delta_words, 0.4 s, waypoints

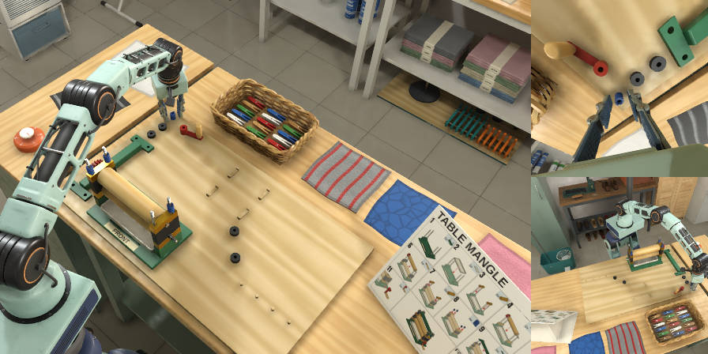R -258 1211 1194, -7 98 16, -92 0 -40, 36. Base. Camera 1253, 3 79 61, 100 -3 0

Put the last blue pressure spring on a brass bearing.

R up 1 tipaway 0 close 26 B500500500
